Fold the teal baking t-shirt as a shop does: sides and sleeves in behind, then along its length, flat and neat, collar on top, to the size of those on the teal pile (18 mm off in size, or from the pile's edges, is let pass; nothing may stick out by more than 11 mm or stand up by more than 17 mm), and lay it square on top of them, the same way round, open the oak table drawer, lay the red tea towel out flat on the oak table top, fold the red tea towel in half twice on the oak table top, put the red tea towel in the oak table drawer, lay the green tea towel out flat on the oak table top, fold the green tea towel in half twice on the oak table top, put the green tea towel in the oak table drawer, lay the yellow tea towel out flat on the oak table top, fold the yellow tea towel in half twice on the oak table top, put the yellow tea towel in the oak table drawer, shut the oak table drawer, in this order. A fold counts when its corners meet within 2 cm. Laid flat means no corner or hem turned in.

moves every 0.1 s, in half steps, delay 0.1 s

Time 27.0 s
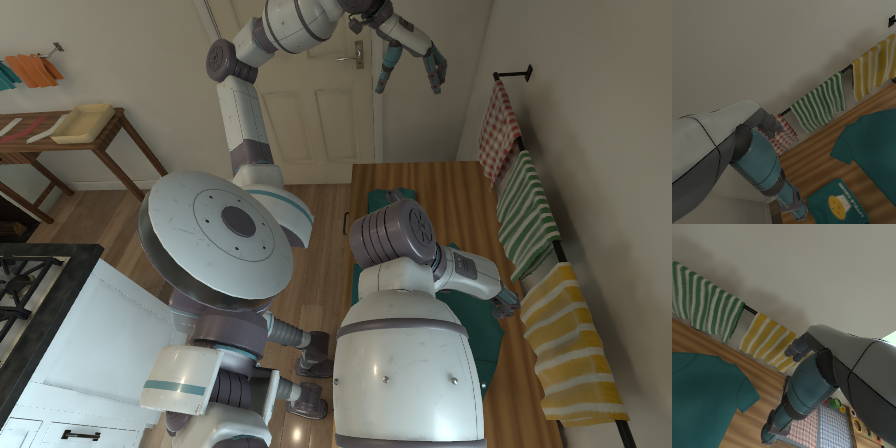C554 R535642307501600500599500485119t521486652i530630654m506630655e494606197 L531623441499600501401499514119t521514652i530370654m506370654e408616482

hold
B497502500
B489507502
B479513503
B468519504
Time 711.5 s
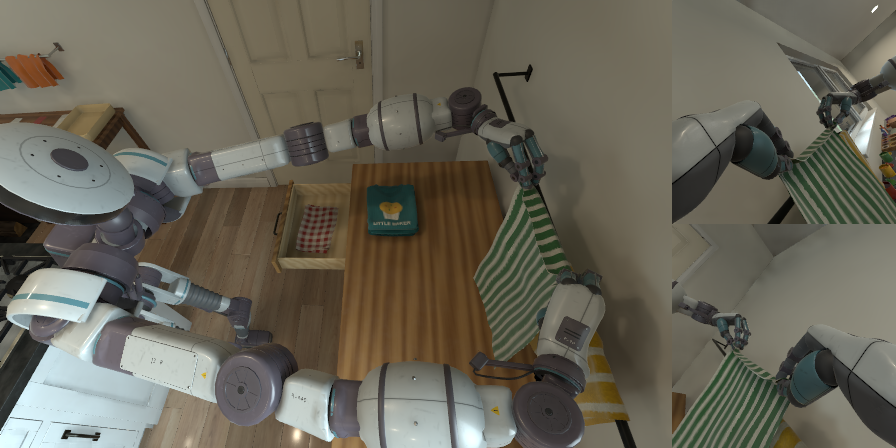C554 R586648311548560564536420548000t521551651i530566653m506565652e445654277 L590651378536560429473580554000t521452654i530438655m506439655e458657437

R501502498 L503500502
hold
hold
hold
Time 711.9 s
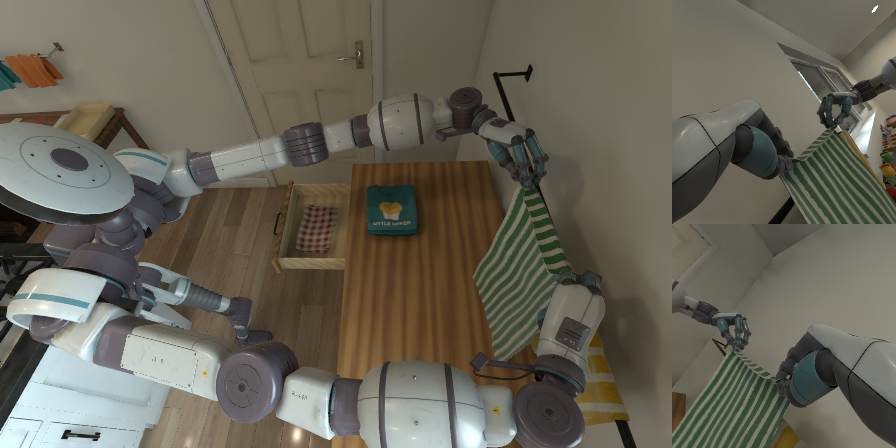C554 R586649311548560564536420548000t521551651i530566653m506565652e445653278 L591651378536560429473580553000t521452654i530438655m506439655e458656435

R500498500
hold
hold
hold
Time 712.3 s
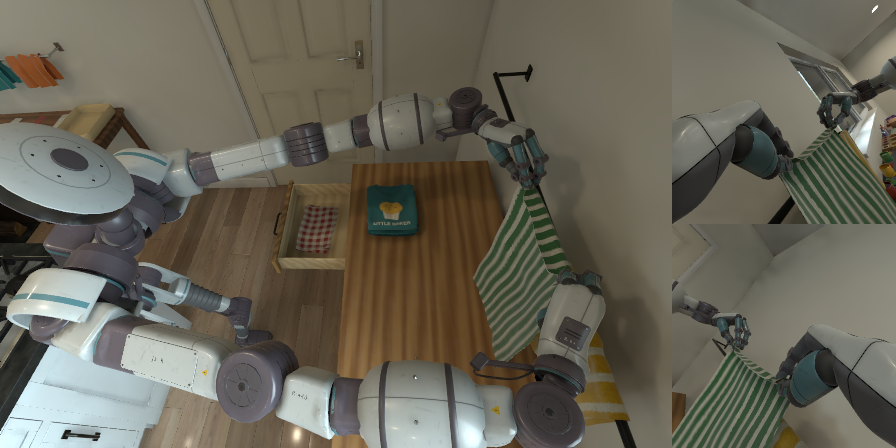C554 R586649311548560564536420548000t521551651i530566653m506565652e445653279 L591651378536560429473580554000t521452654i530438655m506439655e458656436

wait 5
R500508500 L500506500
R499518502 L497514501
R497524501500498500500 L496518500502502501500
R494522501499496502500 L494516501
R490518501499496502500 L493512500502504501500
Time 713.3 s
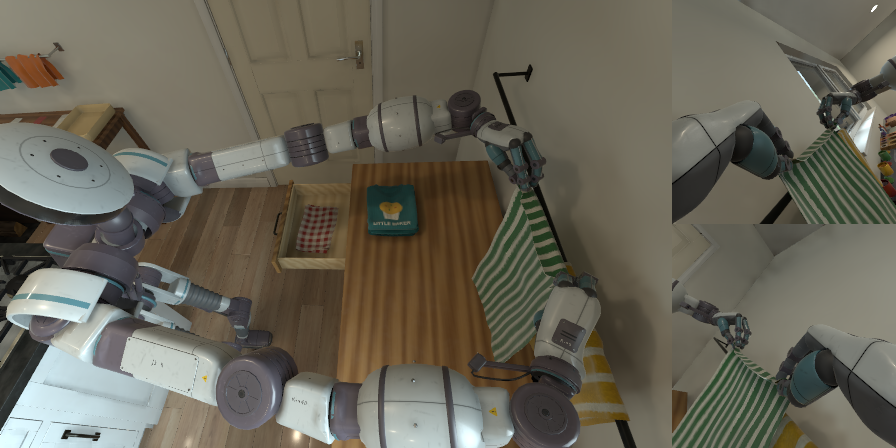C554 R586652311548560564536420548000t521551651i530566653m506565652e445656276 L590654378536561429473580554000t521452654i530438655m506439655e458658437

R486518500499496502500 L488516504502504501500
R482516498499496502500 L482510498502504501500
R481516500499496502500 L480512501502504501500
R477514502499496502500 L478510505502504501500
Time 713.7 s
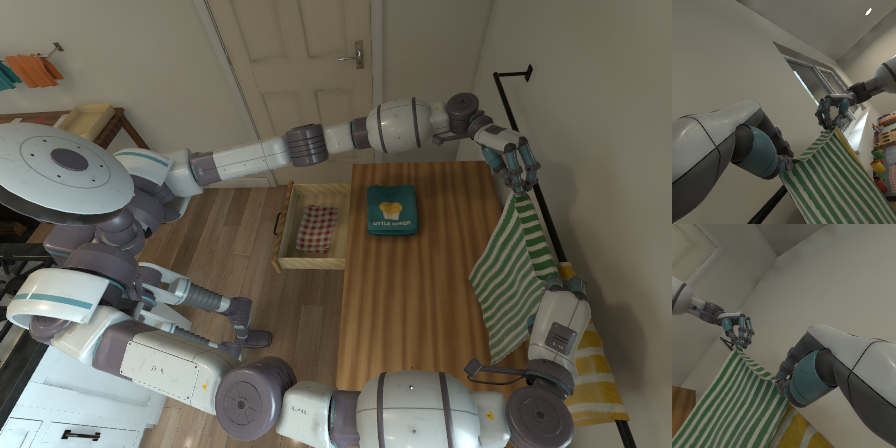C554 R583656312545562565536421550000t521551651i530566653m506565652e443659271 L588656378533562429474579556000t521452654i530438655m506439655e457661441

R473512504497494501500 L476512504502504501500
R471512500 L473512504502506501500
R470510502499496502500 L472510503
R468514501499494502500 L470510502500504500500
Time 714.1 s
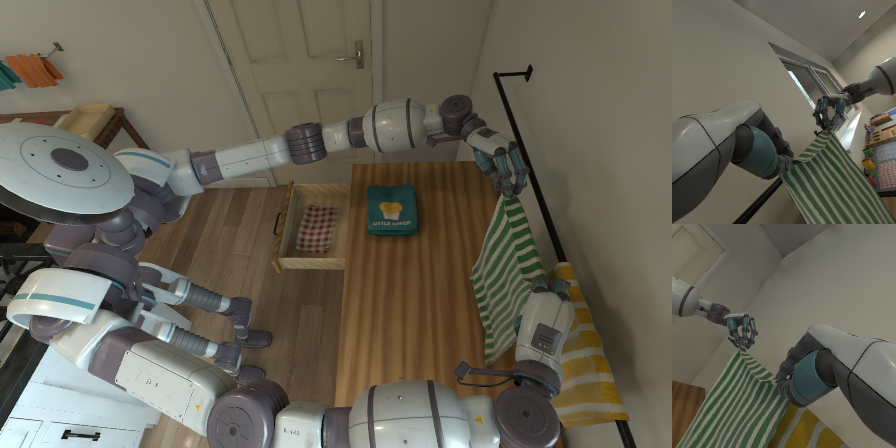C554 R577659312543563565534422553000t521551651i530566653m506565652e438665259 L582659379530563429475578558000t521452654i530438655m506439655e455667452

R468514501 L469514504502506501500
R468514501499496502500 L468514506502506501500
R468514501499494502500 L469516504502504501500
R470516502499494502500 L470516502502504501500
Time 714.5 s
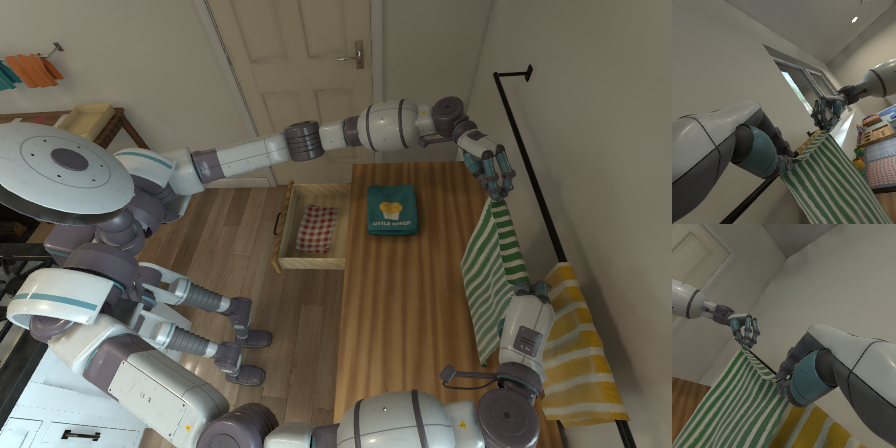C554 R571662313541564565534423555000t521551651i530566653m506565652e434668253 L576662379528564429477577560000t521452654i530438655m506439655e452671458

R473516502499496502500 L473514502502506501500
R477512502499496502500 L479514503
R483512501499494502500 L484512502502504501500
L492506502
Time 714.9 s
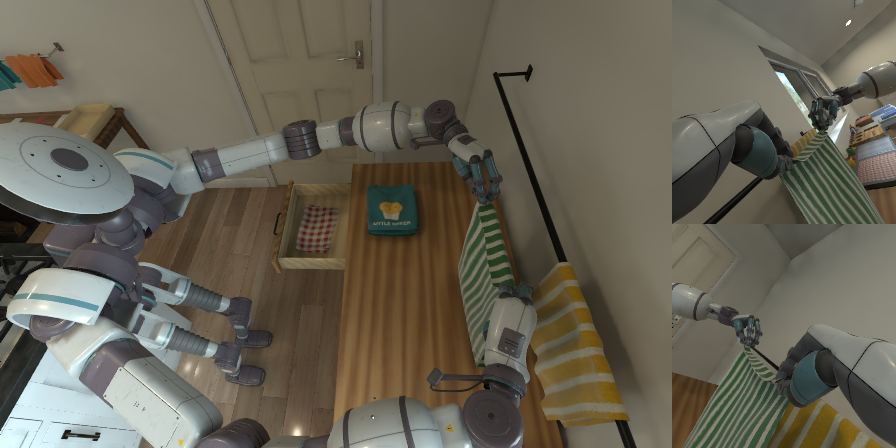C554 R565665313538565566533424556000t521551651i530566653m506565652e431671247 L570665380526565429478576561000t521452654i530438655m506440655e450674465

L497502501500502500500
R500500500500500500500
hold
hold
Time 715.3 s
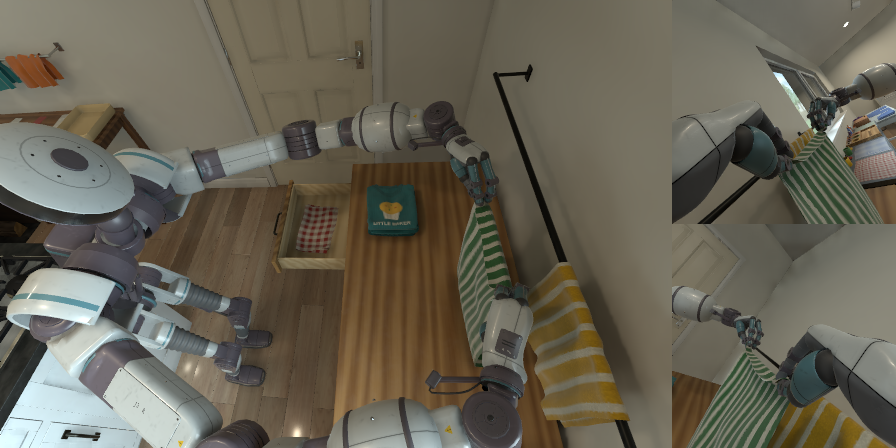C554 R564666313537566566532424557000t521551651i530566653m506565652e430671247 L569666380525565429479576562000t521452654i530438655m506440655e449675465

hold
hold
hold
hold
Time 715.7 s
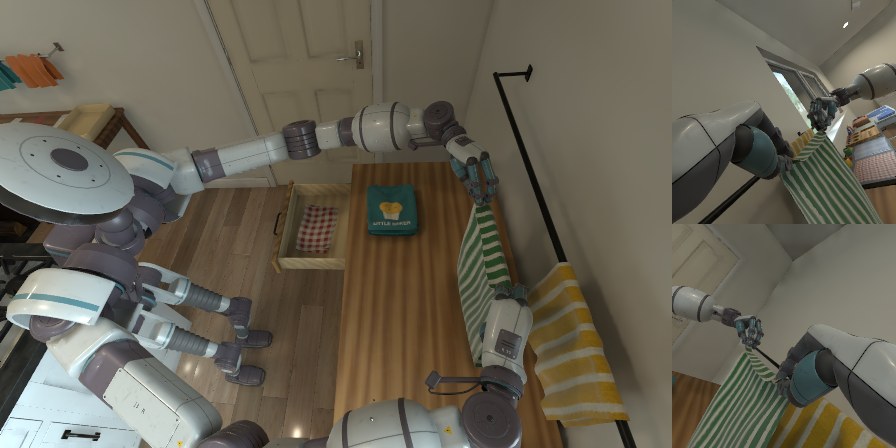C554 R564666313537565566532424557000t521551651i530566653m506565652e430671247 L569666380525565429479576562000t521452654i530438655m506440655e449675465

hold
hold
hold
hold
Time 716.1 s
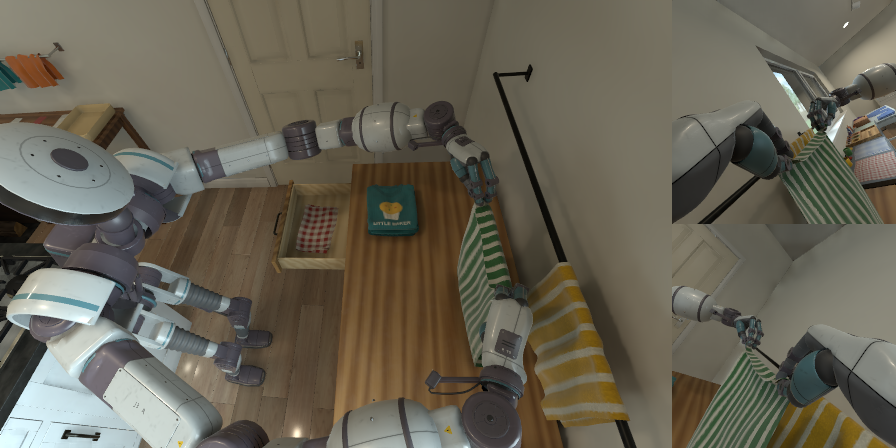C554 R564666313537565566532424557000t521551651i530566653m506565652e430671247 L569666380525565429479576562000t521452654i530438655m506440655e449675465

hold
hold
hold
R487514501e488504482 L486514503502502501500
R472530503497498501500 L472530503
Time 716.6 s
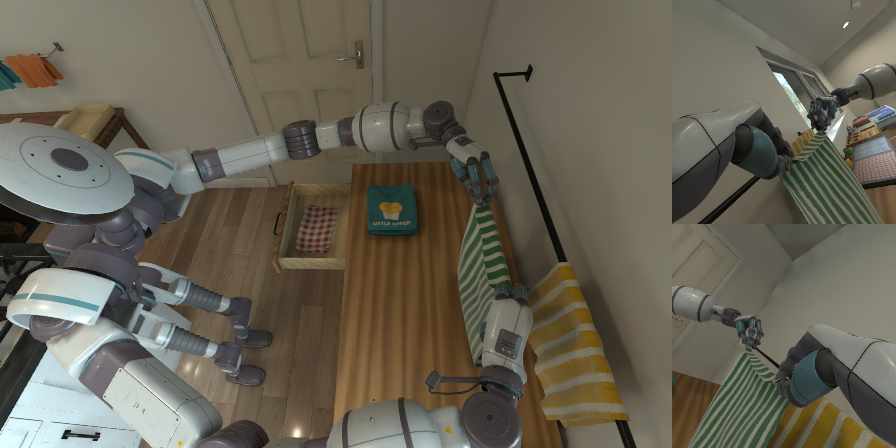C554 R564666313537565566532424557000t521551651i530566653m506565652e430671247 L568666380525566429479576562000t521452654i530438655m506440655e449675465

R453546503496496502500 L456548505502504501500
R443554504496494502500 L444558506503506502500
R437564502497494501500 L438564508503506502500
R436564504499494502500 L437564505504506500500
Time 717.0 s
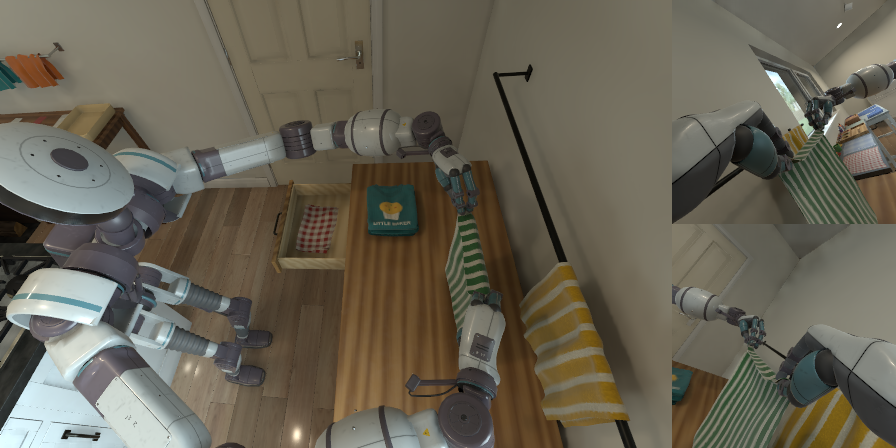C554 R553677314534568565531427560000t521551651i530566653m506565652e424675239 L558677381522568430480574564000t521452654i530438655m506439655e444681474

R437564505498492503500 L437566505504506500500
R437564505496492502500 L439566506503506502500
R436566507496494502500 L439568506503508502500
R437564505496494502500 L439566506503508502500
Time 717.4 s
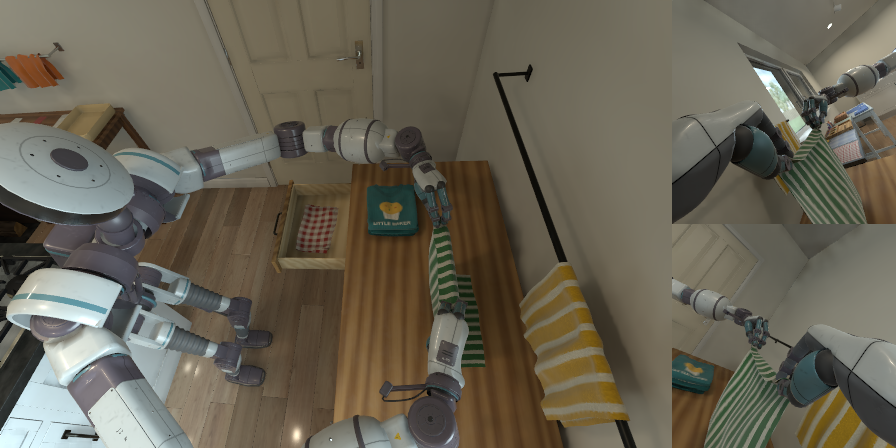C554 R539691315531570565529428563000t521551651i530566653m506565652e414683229 L544692382519570431482572567000t521452654i530438655m506440655e435689485

R437564505496492502500 L439566506503506502500
R437564505498492503500 L437566505503506502500
R437564505498494503500 L437566505504508500500
R437564505496494502500 L439566506506508502500
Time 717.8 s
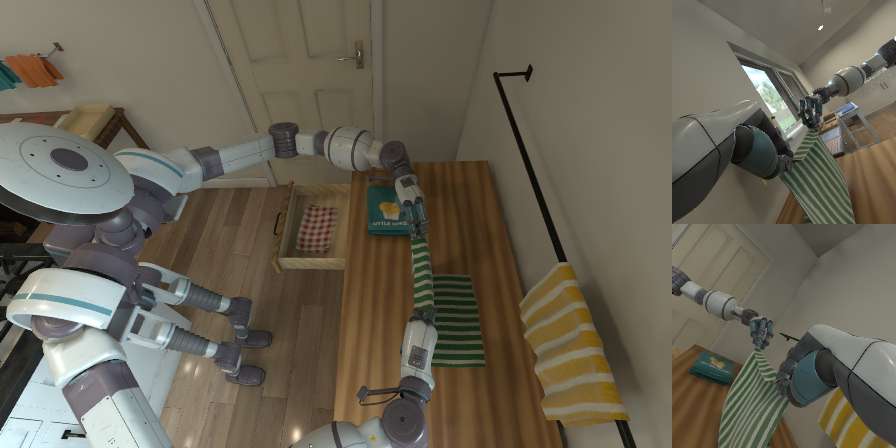C554 R526705317527572564528430566000t521551651i530566653m506565652e405689223 L530706383516572432484570570000t521451654i530438655m506440655e427696493

R437564505496492502500 L440566504505506503500
R437564505496492502500 L440566504503506502500
R437564505496494502500 L439568506504506500500
R437564505496494502500 L439566506504508500500
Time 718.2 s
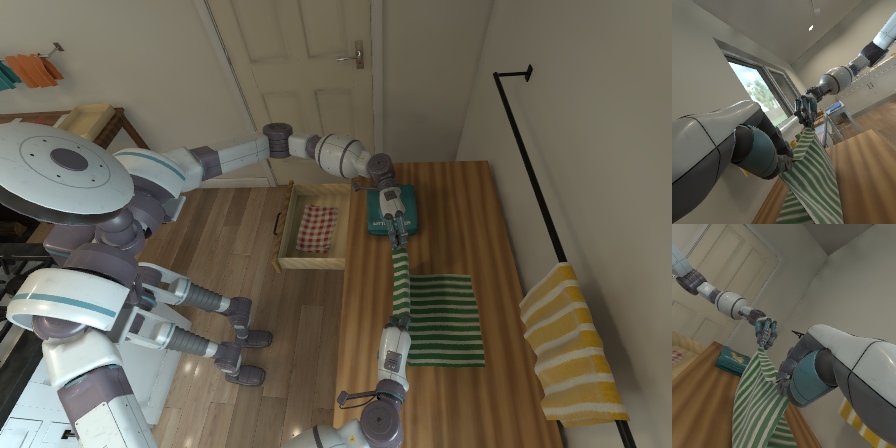C554 R512719318524574563525433570000t521551651i530566653m506565652e396693218 L517720385512574434487567573000t521451654i530438655m506440655e419701500

R436562507496494502500 L439566506504508500500
R439562506496494502500 L438566503503506502500
R439564506496492502500 L439566506505506503500
R437564505496492502500 L439566506506506502500
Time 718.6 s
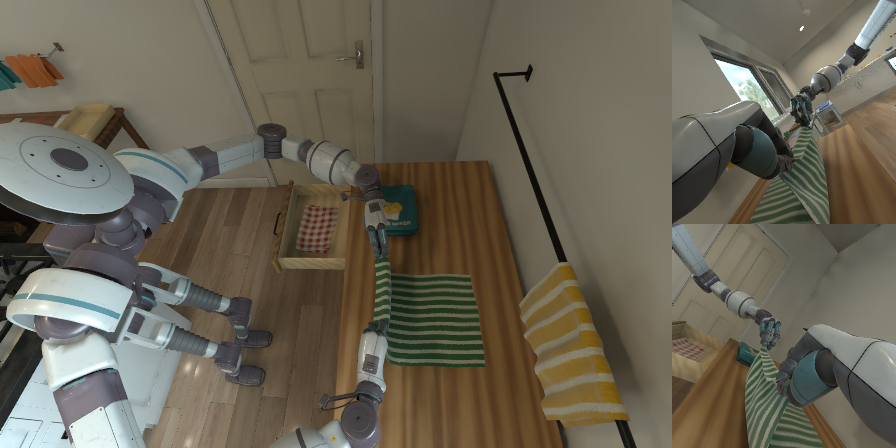C554 R499733319520576561523435573000t521551651i530566653m506565652e388697214 L503734386509576436490565575000t521451654i530438655m506440655e410705505

R436564507496494502500 L438566503504506500500
R437564505496494502500 L437568505504506500500
R437564505496494502500 L437566505504506500500
R437564505494494501500 L439566506504506500500
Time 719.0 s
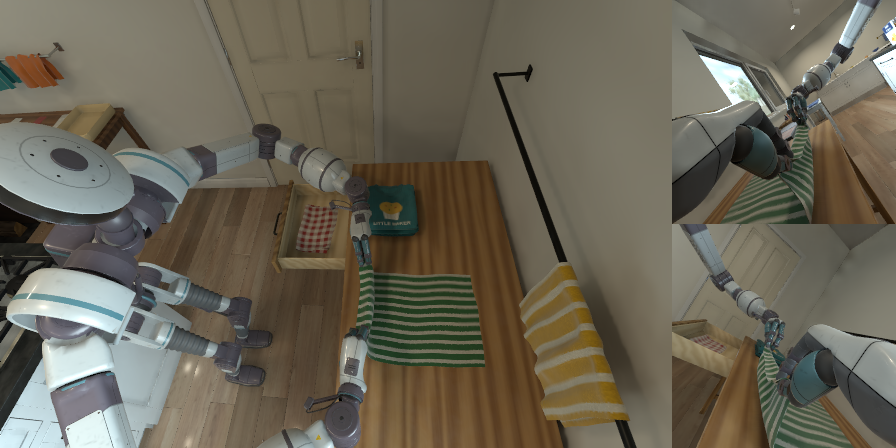C554 R483749321516578560521438576000t521551651i530566653m506565652e379702211 L488750387506579439493562578000t521451654i530438655m506440655e401709510

R436564507494494501500 L440568504503506502500
R439562506496494502500 L440566504503506502500
R444558506496494502500 L445560505504506500500
R450552504497494501500 L450554504504506500500
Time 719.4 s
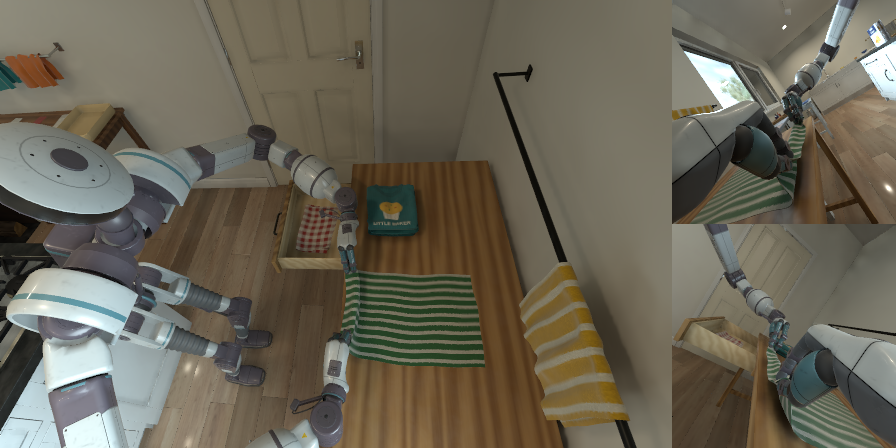C554 R471761322514580558518441578000t521551651i530566653m506565652e374704209 L476763388503580440496560580000t521451654i530438655m506440655e396711512

R457544503497496501500 L457544503504504500500
R465536503497496501500 L467536503504504500500
R476524504 L477526502
R483518501499498502500 L483520501
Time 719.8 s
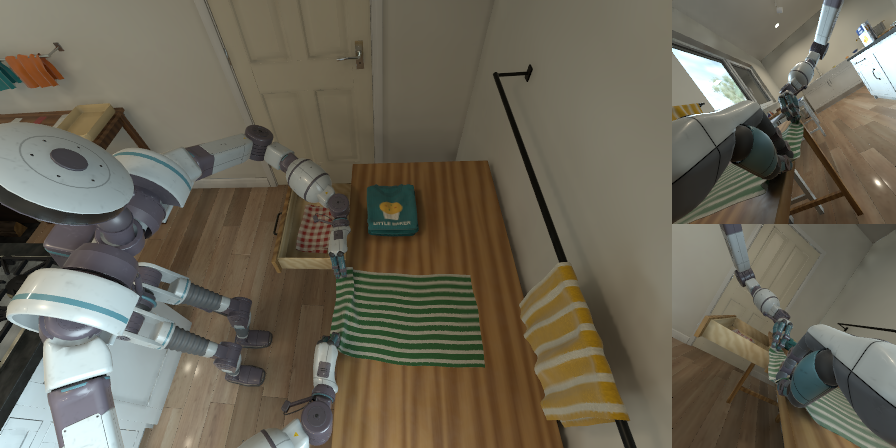C554 R462770322512582557516442580000t521551651i530566653m506565652e370706208 L467772389502582442498558582000t521451654i530438655m506440655e392713514

R493508500 L490510501
R497502501
hold
hold
hold
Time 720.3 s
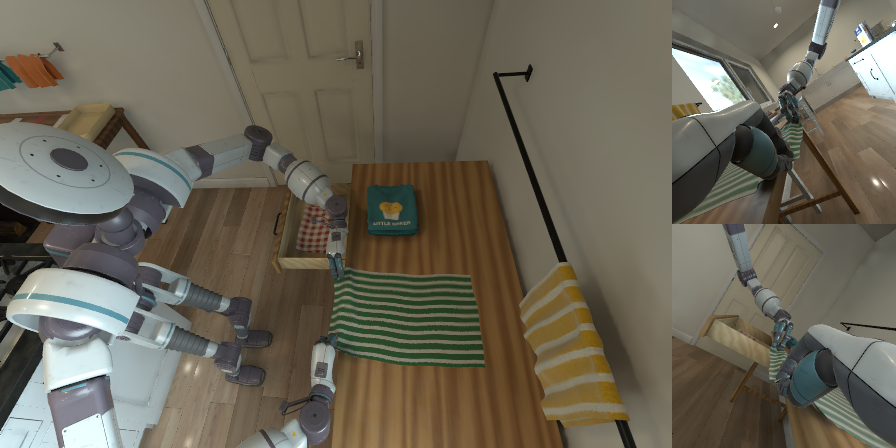C554 R461772323511582557516442580000t521551651i530566653m506565652e369707208 L466774389501582442499558582000t521451654i530438655m506439655e390713514

R494498501 L494502501
R489496502t502510497 L492502502
R489496502t502509498i500494498m500499500 L490502501t502485494i499509496m500503497
R491494503t502508498 L490500501t501491498i499503499m500499499
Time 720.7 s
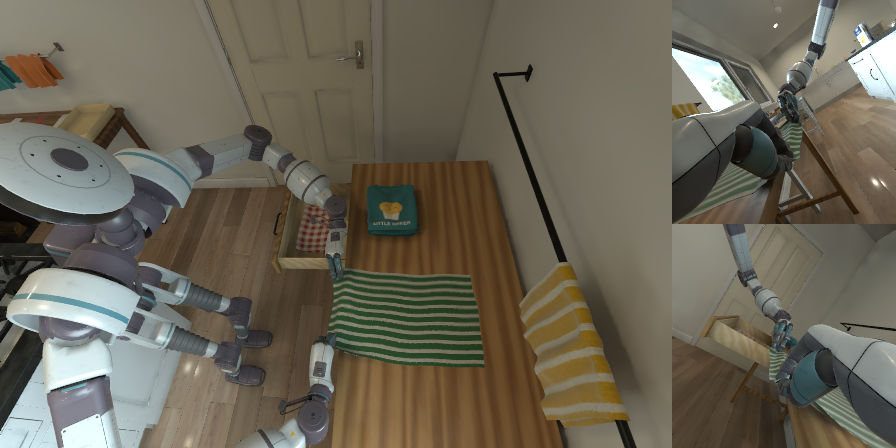C554 R459771323511582556516442580000t521552651i530566653m506565652e368706208 L464774389501582442499558582000t521451654i530438655m506440655e390713514

R495494504t502504499i500497499m500501500 L494498498t500500499i499495500m500493500
R500494504t501498501i500501500m500504501 L500496496t500499500i499497500m500495501
R501496506t500490502i500508501m500509502 L502496494t501502499i500491500m500492500
R501496506t501492502i500504501m500505501 L500496493t501500500i500497499m500497500
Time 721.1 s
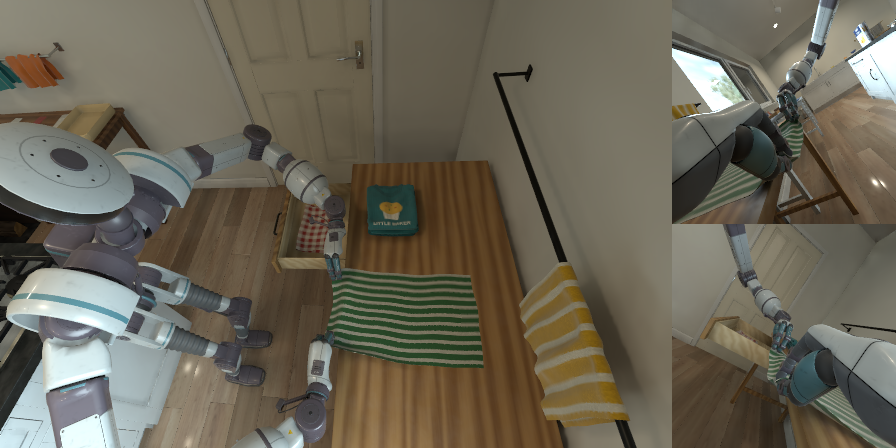C554 R458770324511582556516442580000t521551652i530568654m505568653e368706208 L464773388501582442499558582000t520451653i530433655m506434655e389713515

R501496506t500491502i500507501m500506501 L500494493t501504500i500494499m500496500
Rt500492500i500507500m500506500 Lt500507500i500495499m500495500
R499498497t500493500i500507500m500507500 L501498503t500510500i500492500m500491500
R499498490 L502498511t500509500i500493501m500491500
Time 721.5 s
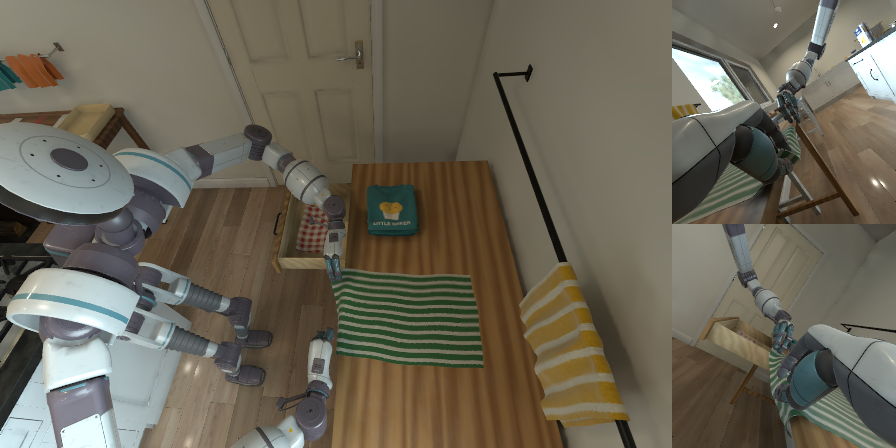C554 R459769325511582556516442580019t521538653i530578654m505577654e368705208 L464773388501582443498558582012t521458653i530425654m506426654e390713515

R498498477 L502498523
R496500469t500499500 L503498533
R497500465 L502500534i500499500
R497500467 L503500533
